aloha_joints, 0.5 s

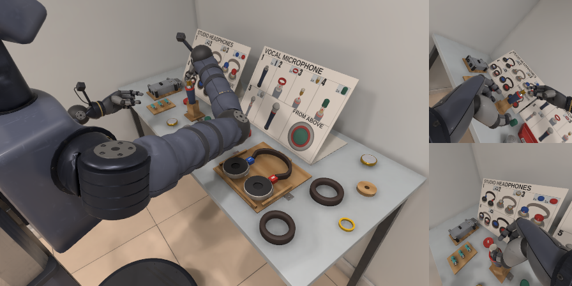R joints 71 5 -60 69 -128 55 -113, 674 139 196, -4 67 -74, 100 5 0, 15, tips 18 26 124, 15 68 126, 7 44 64, -10 43 57, -22 41 51. L joints -16 14 19 135 45 -42 66, 478 256 163, 64 -75 -14, -76 -65 3, 33, tips 15 -14 124, 15 -80 125, 6 -44 75, -10 -40 66, -22 -39 60. Torso joints 643. Base. Camera -62 -545 637, 60 50 -62, 58 -81 -9
[-0.281, 0.236, 0.337, 2.357, 0.794, -0.740, 1.152, 0.35, 0.015, -0.014, 0.124, 0.015, -0.080, 0.125, 0.006, -0.044, 0.075, -0.010, -0.040, 0.066, -0.022, -0.039, 0.060, 1.245, 0.092, -1.047, 1.199, -2.234, 0.957, -1.969, 0.16, 0.018, 0.026, 0.124, 0.015, 0.068, 0.126, 0.007, 0.044, 0.064, -0.010, 0.043, 0.057, -0.022, 0.041, 0.051, 0.643, 0.000, 0.000, 0.000]

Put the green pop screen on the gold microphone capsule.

[0.033, 0.223, -0.109, 2.259, 0.086, -1.098, 1.453, 0.29, 0.015, -0.017, 0.124, 0.015, -0.078, 0.125, 0.006, -0.044, 0.074, -0.010, -0.040, 0.066, -0.021, -0.039, 0.059, 1.254, 0.246, -0.997, 1.225, -2.227, 0.980, -1.956, 0.31, 0.016, 0.016, 0.124, 0.015, 0.078, 0.126, 0.006, 0.044, 0.074, -0.010, 0.041, 0.064, -0.022, 0.040, 0.057, 0.643, 0.000, 0.000, 0.000]
